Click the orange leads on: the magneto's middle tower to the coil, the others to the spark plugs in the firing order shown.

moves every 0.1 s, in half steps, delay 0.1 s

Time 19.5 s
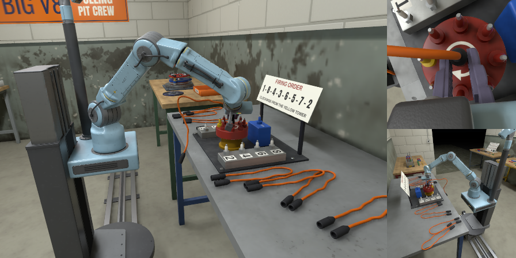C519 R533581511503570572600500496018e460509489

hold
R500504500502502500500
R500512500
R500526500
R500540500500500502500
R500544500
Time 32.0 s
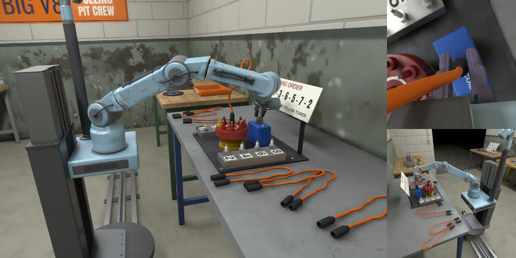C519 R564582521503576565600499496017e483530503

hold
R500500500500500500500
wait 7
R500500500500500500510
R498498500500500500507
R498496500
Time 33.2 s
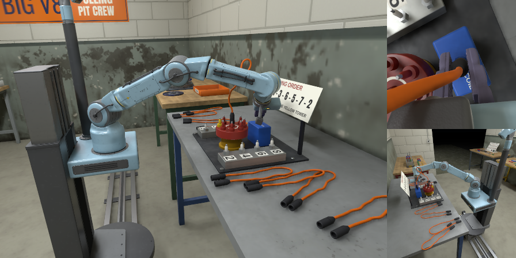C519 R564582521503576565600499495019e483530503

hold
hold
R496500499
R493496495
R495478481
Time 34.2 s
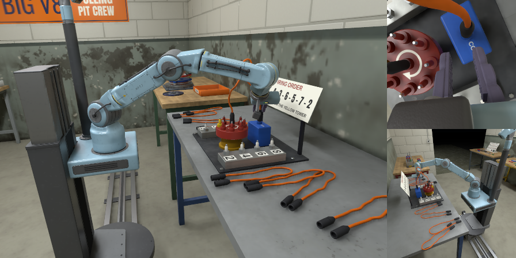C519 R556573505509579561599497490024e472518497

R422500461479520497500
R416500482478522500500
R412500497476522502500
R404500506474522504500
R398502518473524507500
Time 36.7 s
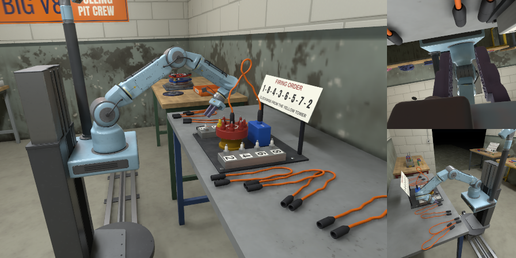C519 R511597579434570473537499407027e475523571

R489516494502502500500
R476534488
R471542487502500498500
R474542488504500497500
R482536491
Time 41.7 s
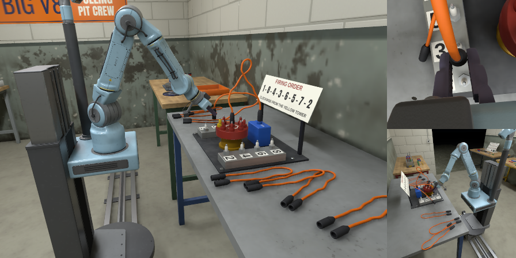C519 R520585544569571515521500402018e438484517

R508500501
R517500503500500498500
R521502506
R519506505
R515510504
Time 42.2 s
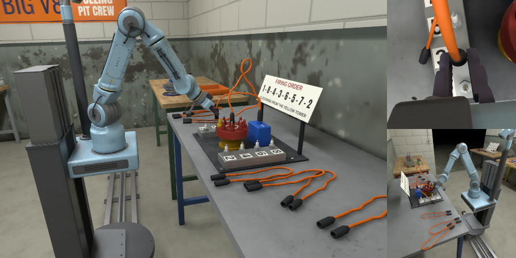C519 R524586545569571515521500402018e441485518

R511512502
R504514501
R500516500
R500516500
R500516500
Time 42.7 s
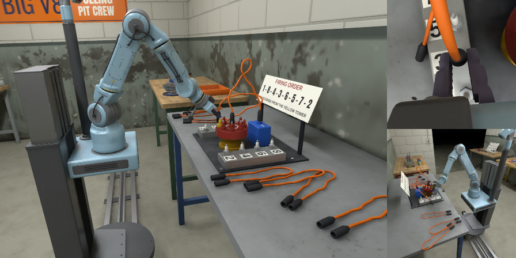C519 R525590545569571515521500402018e445488517

R500518500
R500518500
R500522500
R500526500
R500530500
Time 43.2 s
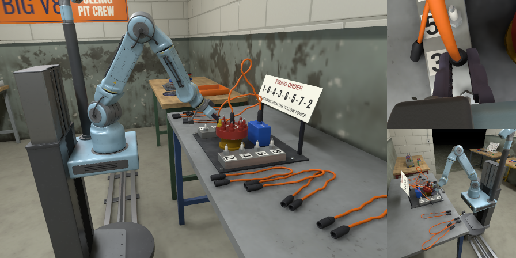C519 R525595545570570515521499402018e450491515

R500532498
R500534498
R500532500501500506500
R500518500
R500504500
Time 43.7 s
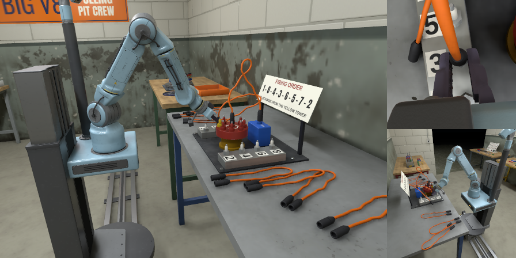C519 R525595545571569515521499402018e451492514

R500498500
R500496500
hold
hold
R500500500500500500500
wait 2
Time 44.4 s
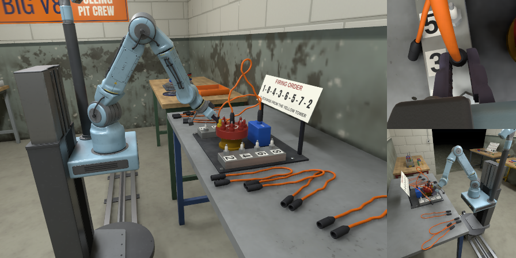C519 R525595545570570515521500402018e450491515

hold
R500500500500500500510
R500498500500500500507
hold
R500498498
hold
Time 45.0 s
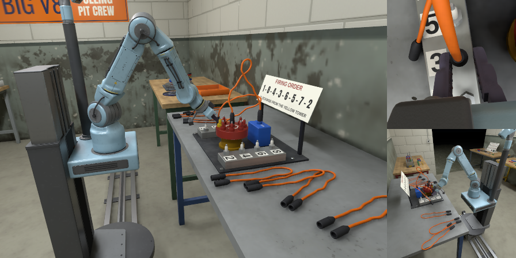C519 R525595545570570515521500402025e450491515

R498498502
R490492502500502502500
R471474497501506506500
R457460499505512515500
R452456518515516528500
R460464541525516538500
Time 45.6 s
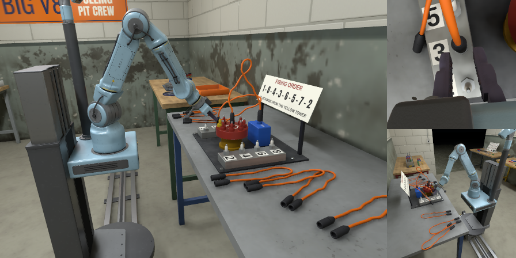C519 R517588547562577514513507401025e438483522

R473474553529516542500
R484482558529516540503
R493490554520520535500e505502542
R500496547511522531500e514508536
R505502542505526530500e521510539
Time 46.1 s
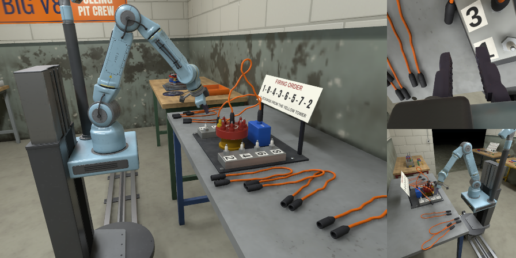C519 R513583560538589523492529405028e435482536

R510504545499530529500e528514544
R514508546495534529500
R520512545491538532500
R524512547487542533500
R526514542483544531500
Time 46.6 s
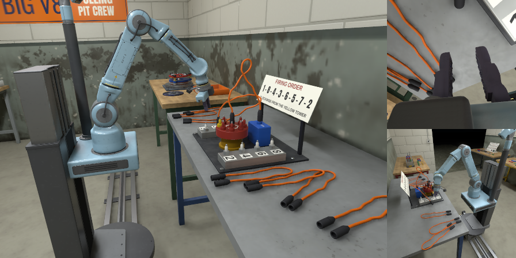C519 R517585572516598511455518412028e445488551

R528516534483544531500
R534520523483544533500
R540522509483542533500
R549524490485540531500
R558526470485540531500
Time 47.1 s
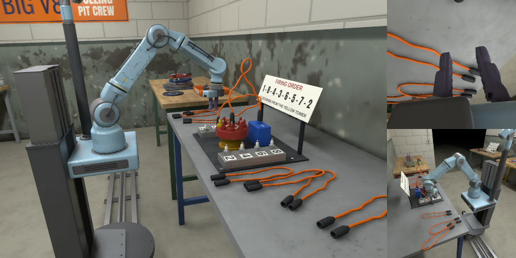C519 R526590578486599494423485438028e464506565

R554526462487536529500
R543520468492526522500
R525510479496514511500
R508504490499506504500
hold
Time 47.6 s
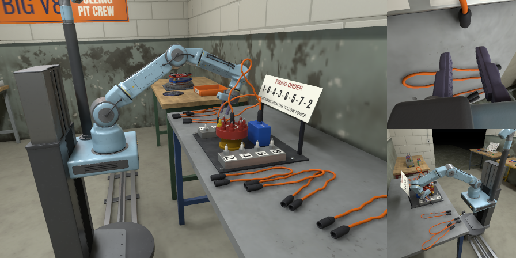C519 R537595571466593491415465461028e478522564

hold
R485502521505490491500
R472502537509480482500
R471498529512472476500
R481498505514466473500
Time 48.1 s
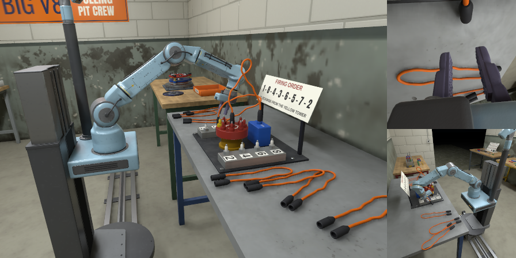C519 R533595576477597493418477448028e470513565

R483494487514470475500
R486494476511478482500
R493496481504488489500
hold
R500500502500500500500
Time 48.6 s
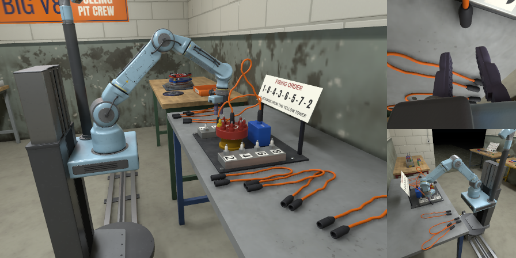C519 R530594573493600497426493433028e463503560

hold
hold
hold
R497520492500502502500
R494540487500504502500
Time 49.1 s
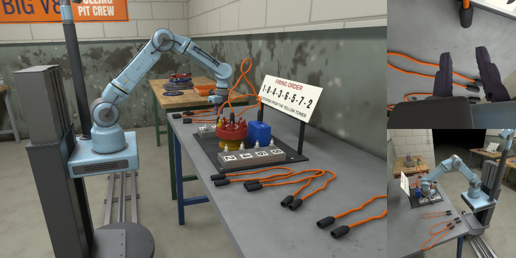C519 R530596572492600498426493434028e464504560

R495546485500504502500
R495544485501504504500
R500538486
R504530487
R506524487
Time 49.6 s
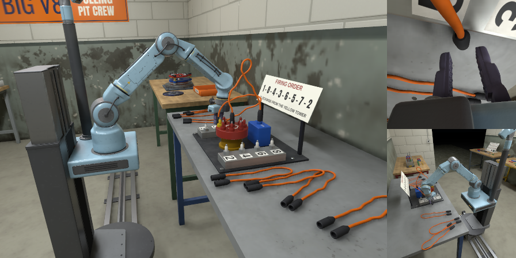C519 R529608568490599498424491436028e468508560

R506520487
R502512489
R497504494
hold
R498498498
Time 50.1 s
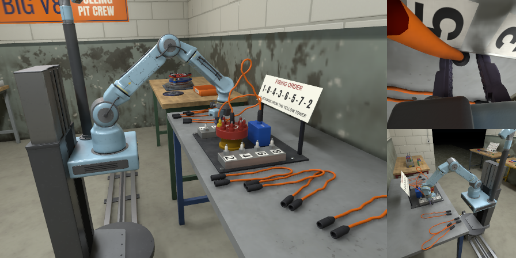C519 R529610566490599498424491436028e470509559

R500500498500500500472
hold
hold
hold
hold
